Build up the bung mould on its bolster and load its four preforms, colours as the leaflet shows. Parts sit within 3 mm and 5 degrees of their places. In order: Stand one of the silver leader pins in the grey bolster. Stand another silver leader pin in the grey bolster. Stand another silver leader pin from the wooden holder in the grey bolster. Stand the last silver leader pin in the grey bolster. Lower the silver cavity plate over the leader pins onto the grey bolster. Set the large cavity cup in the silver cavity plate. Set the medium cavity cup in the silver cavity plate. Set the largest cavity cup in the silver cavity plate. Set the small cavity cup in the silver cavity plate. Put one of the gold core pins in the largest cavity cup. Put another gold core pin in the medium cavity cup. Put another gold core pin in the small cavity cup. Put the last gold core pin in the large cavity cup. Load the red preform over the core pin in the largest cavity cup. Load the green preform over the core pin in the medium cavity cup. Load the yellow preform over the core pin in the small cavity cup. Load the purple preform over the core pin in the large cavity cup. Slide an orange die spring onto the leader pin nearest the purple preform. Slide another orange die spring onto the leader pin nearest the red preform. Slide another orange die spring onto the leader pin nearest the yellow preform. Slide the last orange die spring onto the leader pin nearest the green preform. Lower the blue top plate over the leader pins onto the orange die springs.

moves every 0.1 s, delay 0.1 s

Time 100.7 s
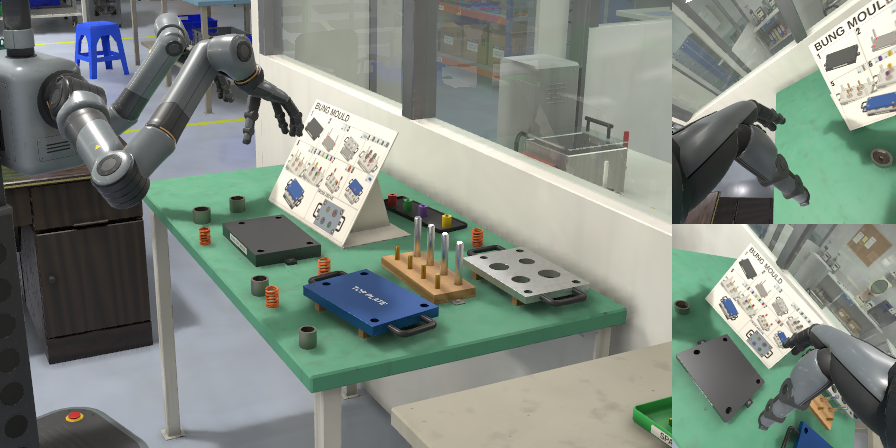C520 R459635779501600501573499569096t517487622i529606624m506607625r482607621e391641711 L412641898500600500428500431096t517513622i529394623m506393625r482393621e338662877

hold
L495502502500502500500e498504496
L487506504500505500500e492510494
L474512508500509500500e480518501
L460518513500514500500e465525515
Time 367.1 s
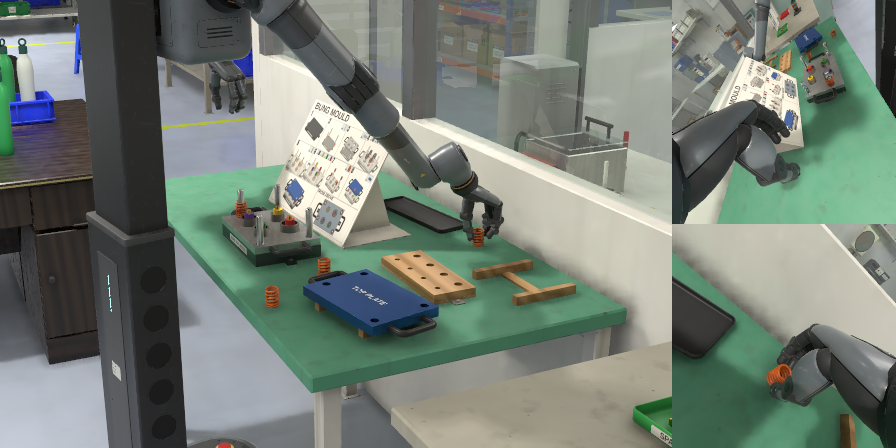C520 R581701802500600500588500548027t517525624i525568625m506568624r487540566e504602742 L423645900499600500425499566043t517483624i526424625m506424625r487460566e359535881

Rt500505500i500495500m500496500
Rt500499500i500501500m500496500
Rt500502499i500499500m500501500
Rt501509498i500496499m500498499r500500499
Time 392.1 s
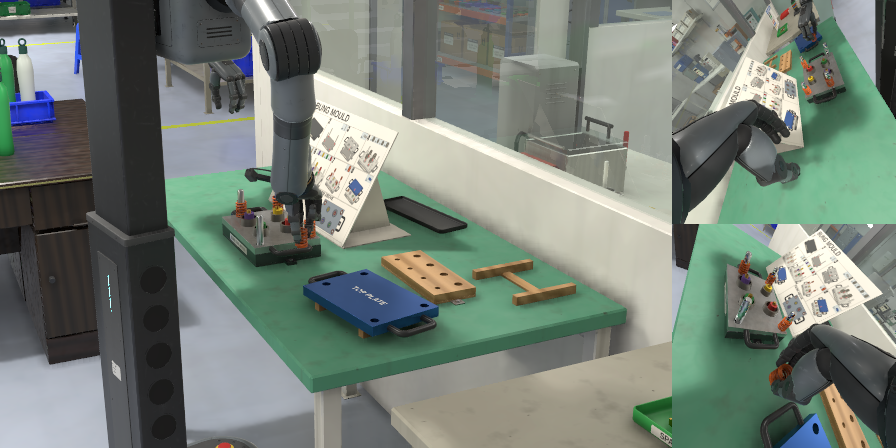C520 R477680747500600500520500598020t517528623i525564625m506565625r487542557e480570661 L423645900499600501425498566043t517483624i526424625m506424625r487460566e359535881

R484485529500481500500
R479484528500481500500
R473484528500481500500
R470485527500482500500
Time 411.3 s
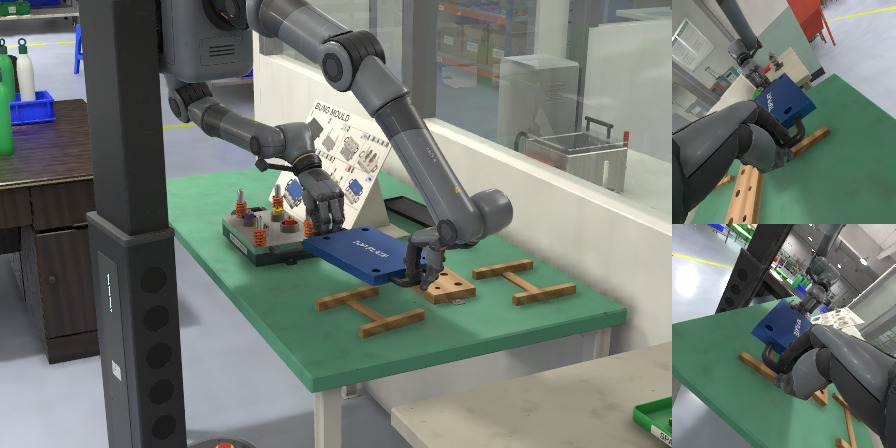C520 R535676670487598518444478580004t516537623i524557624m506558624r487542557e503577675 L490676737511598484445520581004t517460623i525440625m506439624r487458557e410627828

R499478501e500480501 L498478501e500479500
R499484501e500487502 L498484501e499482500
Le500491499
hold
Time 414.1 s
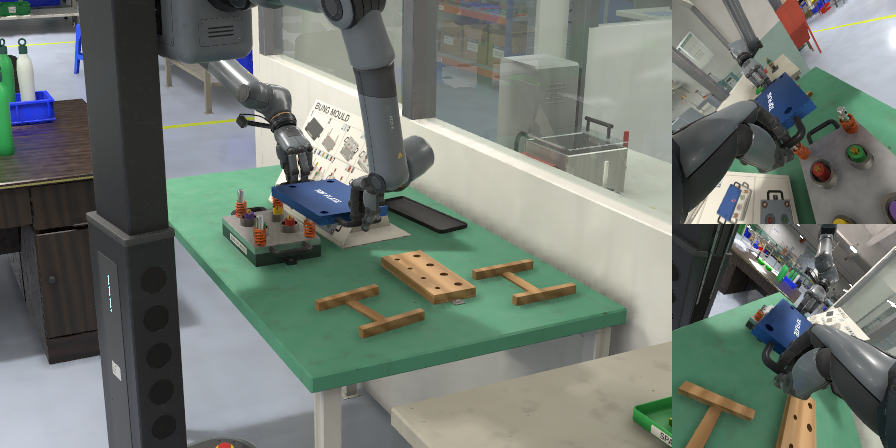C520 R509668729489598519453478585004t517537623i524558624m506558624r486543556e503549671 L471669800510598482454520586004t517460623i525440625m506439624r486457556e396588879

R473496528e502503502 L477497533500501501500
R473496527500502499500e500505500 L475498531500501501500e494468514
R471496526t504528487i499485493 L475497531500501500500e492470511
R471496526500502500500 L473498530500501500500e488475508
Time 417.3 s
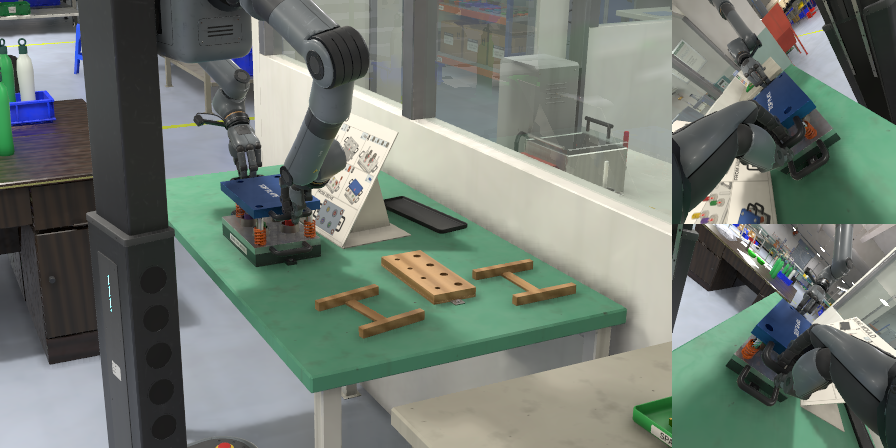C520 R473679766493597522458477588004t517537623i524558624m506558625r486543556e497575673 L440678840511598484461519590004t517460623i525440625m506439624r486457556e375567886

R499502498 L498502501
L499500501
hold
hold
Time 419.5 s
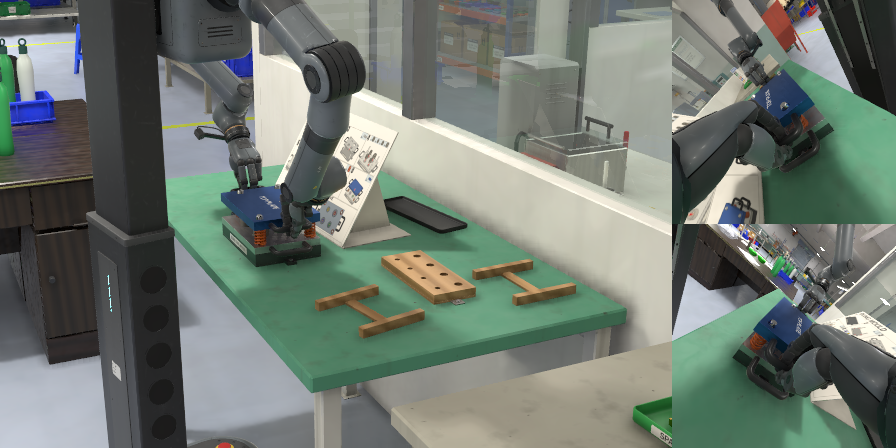C520 R473688766492597522458477588000t517543622i524555624m506553623r486543556e495582676 L440687840510598484460519590000t518455621i524443624m506443622r486457556e378573885

hold
R499499499 L498499500
R499500499 L498500500
L498500500
Ri499484493m500491495 Li499514494m500510495
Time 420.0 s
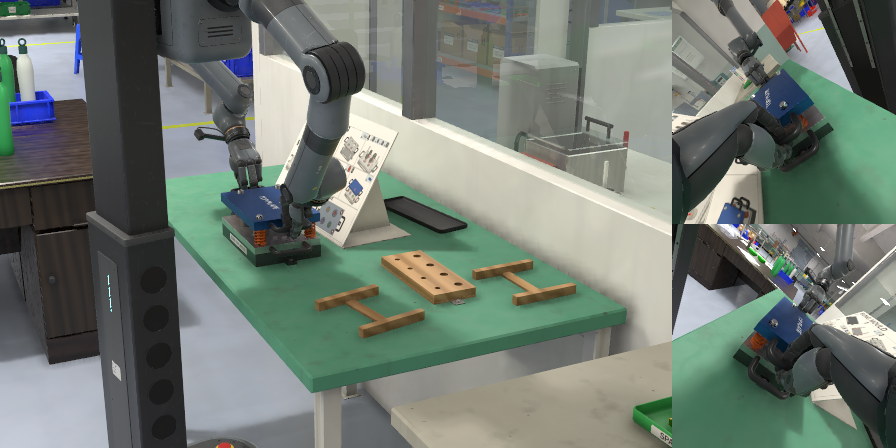C520 R473688766492597522458477588000t517544621i524554623m506550622r486543556e495583676 L440688840510598484460519590000t517454621i524444624m506445621r486457556e378574884

hold
Lt504481491i499514494
R499502499t502516493i499488495m500493497 L499502500t503485494i499511496m500507497
R499501499t501506498i500496498m500498499 L499501500t501495498i500504499m500502499
R500499499t500499500i500501500m500501500 L499498500t500501500i500499500m500498500
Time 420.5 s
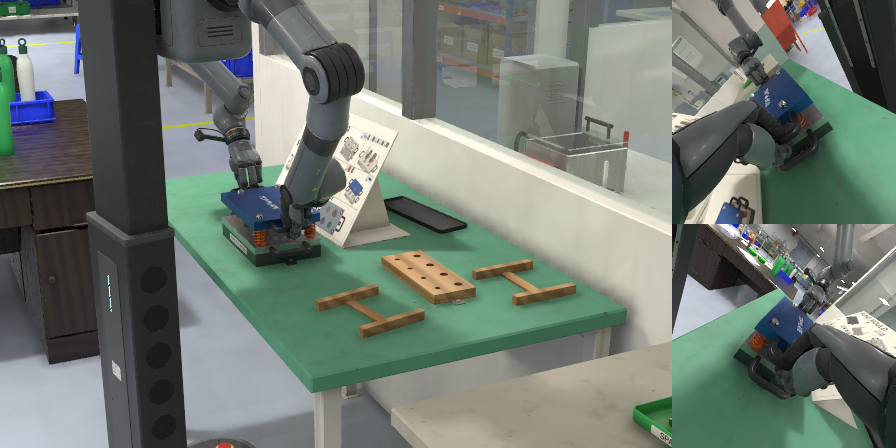C520 R472689766492597522458477588000t517543621i524554623m506549622r486543556e495583677 L440688840510598484460519590000t517453621i524443624m506447621r486457556e378575884

Rt500498500i500502500m500502500 Lt500502500i500499500m500497500
Rt500498500i500502500m500503500 Lt500502500i500499500m500497500
Rt500498500i500502500m500503500 L499499500t500503500i500498500m500497500
Rt500494500i501505500m500509500r500499502 Lt500509501i501494500m500494501r500501502
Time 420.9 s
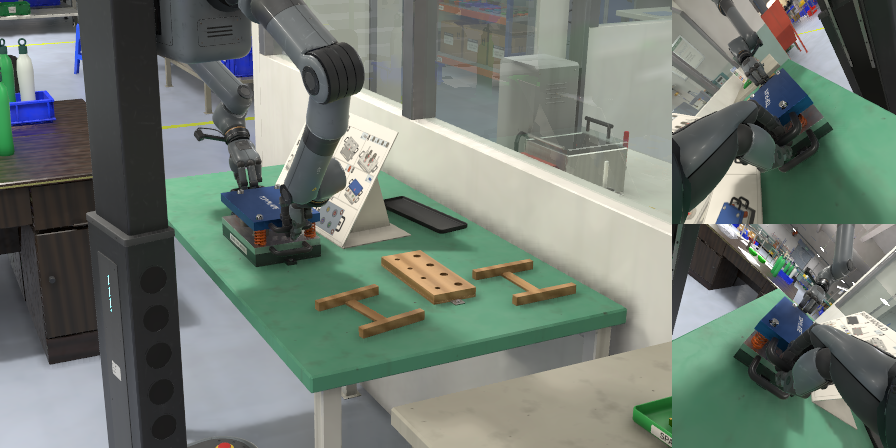C520 R473688766492597522458477588000t517542621i524556623m506552622r486543556e495583676 L439688840510598484460519590000t517456621i525441624m506443622r486457556e378574884

Rt500490501i501508500m500512501r500499505 Lt500512502i501492500m500490502r500501505
Rt500490502i501507501m500510502r500499506 Lt500512501i501494500m500491502r500501505
Rt500492502r500499505 Lt500508501i500498500m500496501r500501505
Ri500502501m500504502r500499505 Lt500505501m500499502r500501505
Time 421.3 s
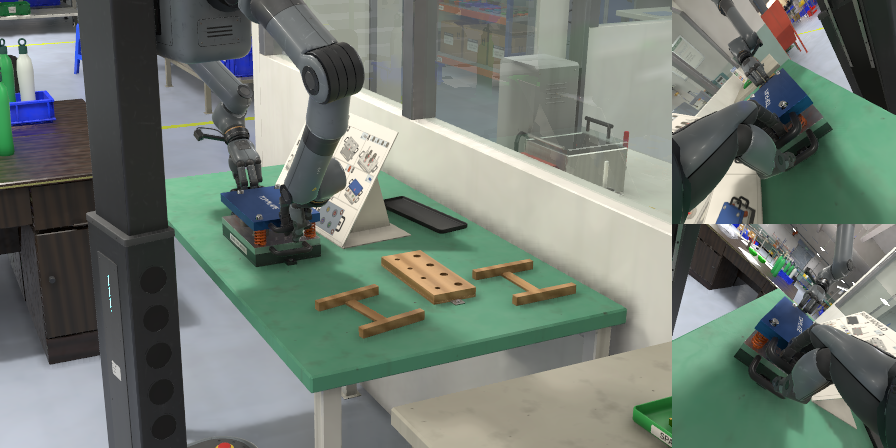C520 R473688766492597522458477588015t517532623i525564624m506562623r487542561e495583676 L439688840510598484460519590017t517468623i525434624m506435623r487458561e377574884

R499497501m500504501r500499504 L500498499m500499502r500501504
R499493501m500504501r500499503 L500494499m500498501r500501503
R500487500m500504501 L500488500
R500481500m500504501r500500501 L500481500
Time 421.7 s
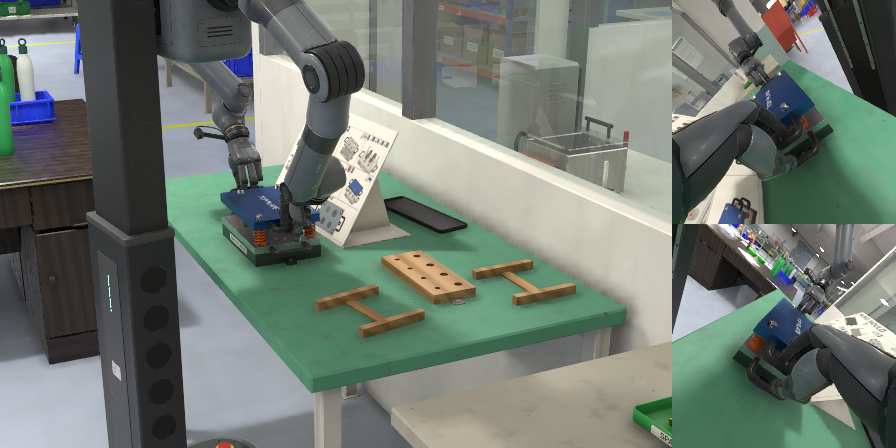C520 R472686766492597522458476588020t517529624i525565625m506565624r487540566e495582676 L439686840511598484460519590021t517472624i525434624m506434625r487460566e377573884

R500477500t500499500m500501500 L500477501i500500501m500501500
R500476500m500499500 L500476501
R500480500 L501479500
R500486500m500498500 L500486500
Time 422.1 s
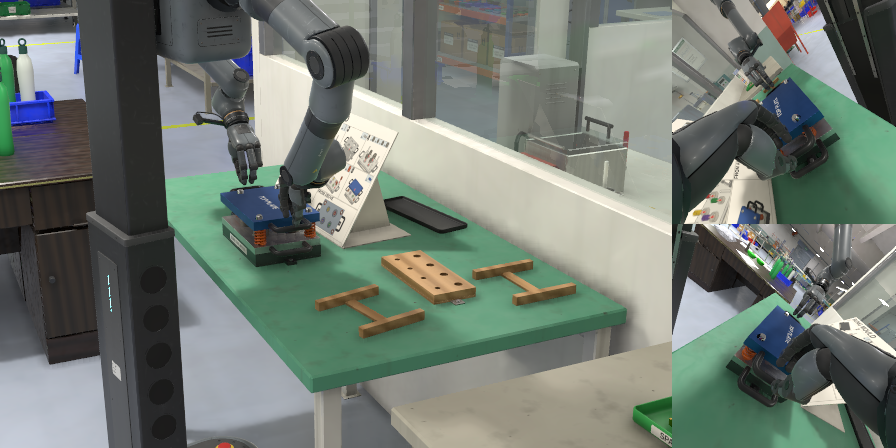C520 R472677766492597522458477588022t517528624i525565625m506567625r487540567e497575673 L439676840510598484460519590021t517472624i525434625m506434625r487460566e375566886

R500493500 L500493500
R500497500
hold
hold
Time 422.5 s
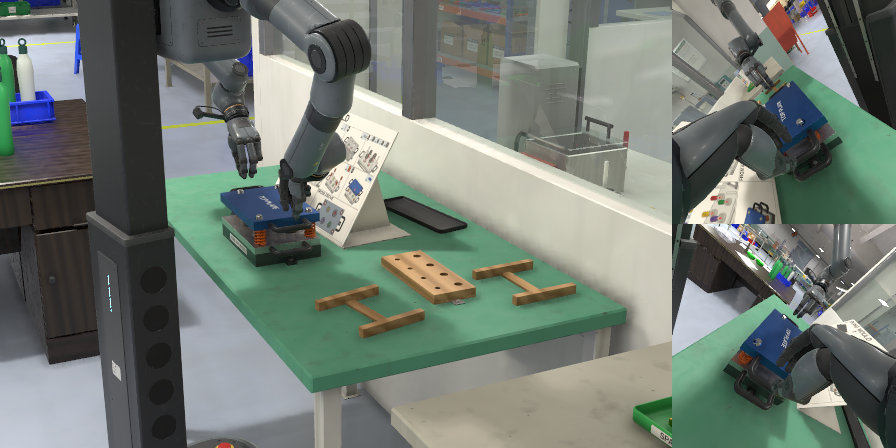C520 R472674766492597522458477588021t517528624i525565625m506565625r487540567e498572673 L439674840510598484460519590021t517472624i525434625m506434625r487460566e374563887

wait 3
R501502500
R501503499
hold
hold
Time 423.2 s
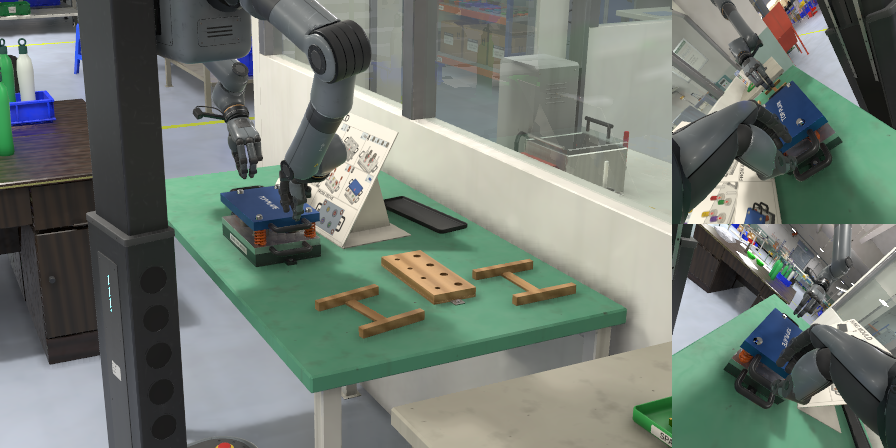C520 R473675766492597522458477588021t517528624i525565625m506565625r487540567e498573673 L439674840510598484460519590021t517472624i525434625m506434625r487460566e374563887

R501496497t500499500i500501500m500501500 L497497502t500501500e500495501
R503493493t500494500i501507500m500507500 L494493506t500507500i501494500m500494500e497491501
R505489486t500488500i501512500m500512500 L489488511t500512500i501489500m500489500e491486500
R507485481t500484500i501516500m500516500 L485485514t500516500i502484500m500484500e487482499
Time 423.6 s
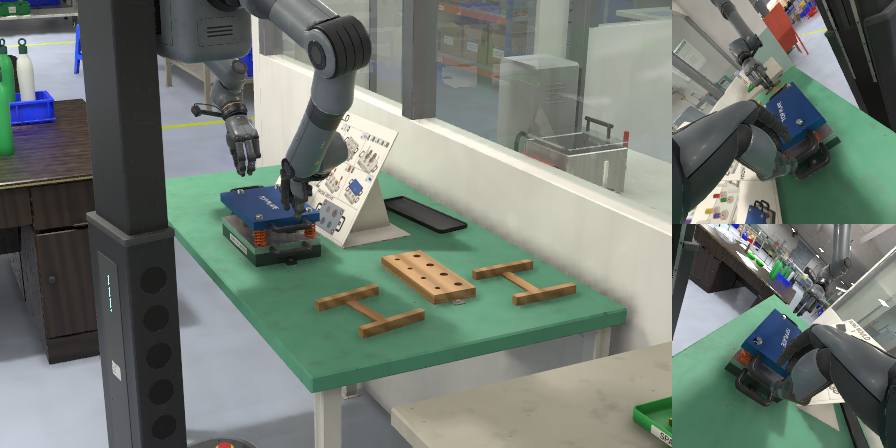C520 R474673764492597522458477588028t517525624i526569625m506569625r487540567e498571672 L438672842510598484460519590028t517475624i526431625m506431625r487460566e373561887

R508482479t500485500i501514500m500515500 L483483515t500515500i501485500m500485500
R508482479i501509500 L483482515
R509483479 L483483516
R509483479 L484483516
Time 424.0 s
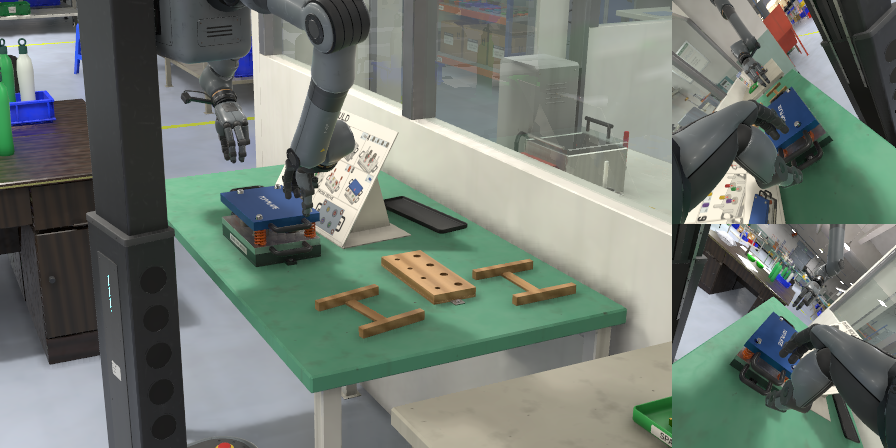C520 R477665755492597522458477588060t517509624i527585625m506586625r487540567e497559668 L430664848511598484460519590060t517491624i527415625m506414625r487460566e367553886

R509484479 L484483515
R508485480 L484484515
R505488486 L488488511
R503493491 L493493506
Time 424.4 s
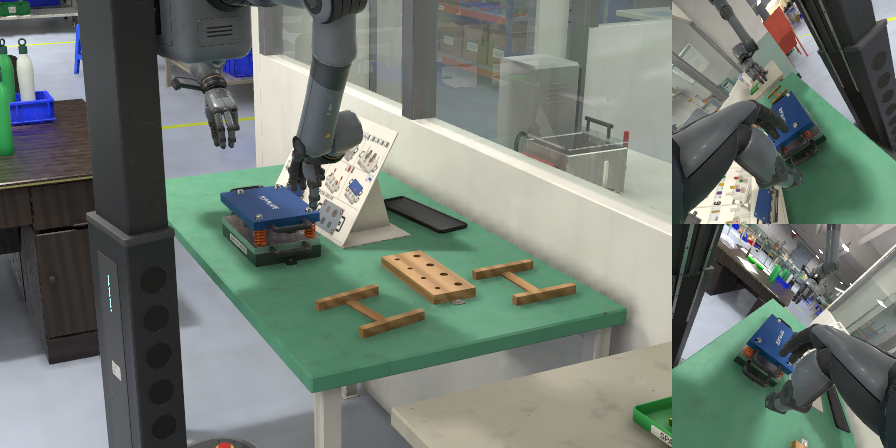C520 R481658746492597522458477588062t517508624i527586625m506586625r487540567e496547666 L424657855511598484460519590062t517493624i527414625m506414625r487460566e362544884

R502497496 L497497503
hold
hold
hold
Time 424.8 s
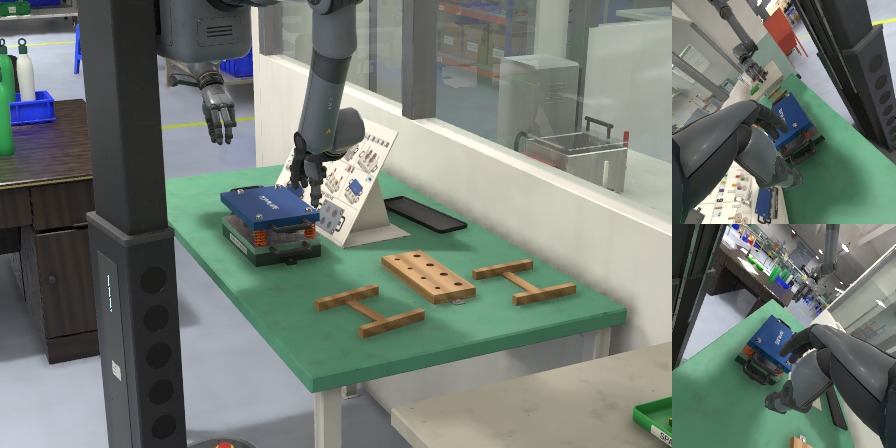C520 R481657745492597522458477588062t517508624i527586625m506587625r487540567e496543666 L422656856510598484460519590062t517493624i527414625m506414625r487460566e361542884

hold
hold
hold
hold
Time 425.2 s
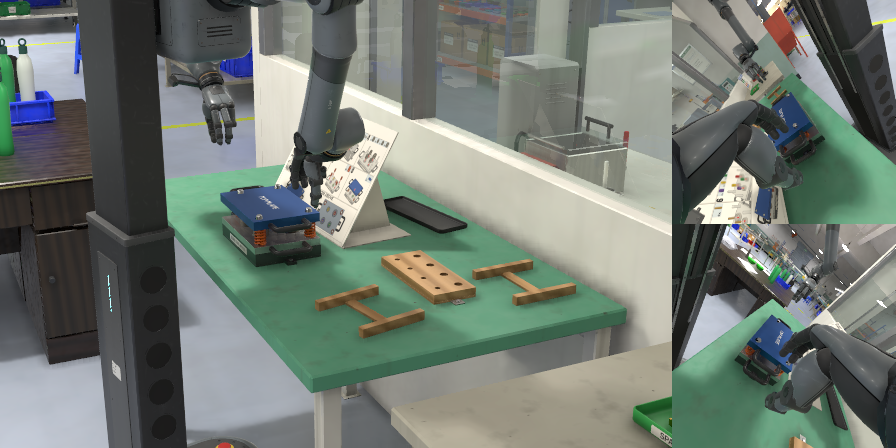C520 R481657745492597522458477588062t517508624i527586625m506587625r487540567e496543666 L422656856510598484460519590062t517493624i527414625m506414625r487460566e361542884

hold
hold
hold
hold
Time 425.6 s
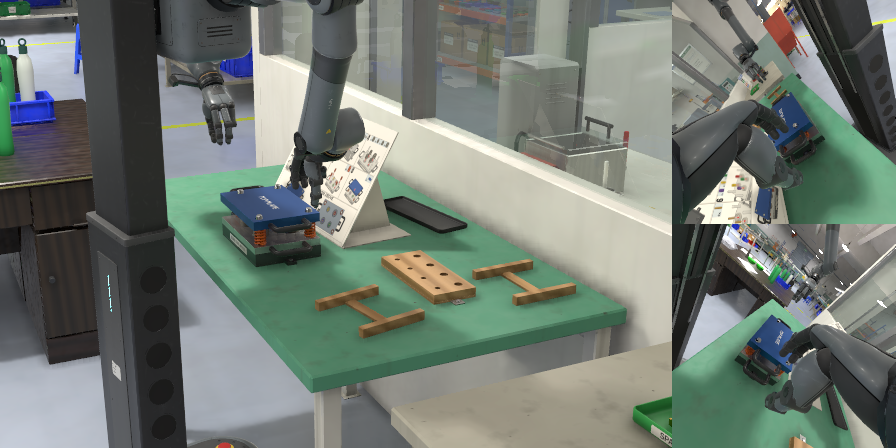C520 R481657745492597522458477588062t517508624i527586625m506587625r487540567e496543666 L422656856510598484460519590062t517493624i527414625m506414625r487460566e361542884

done
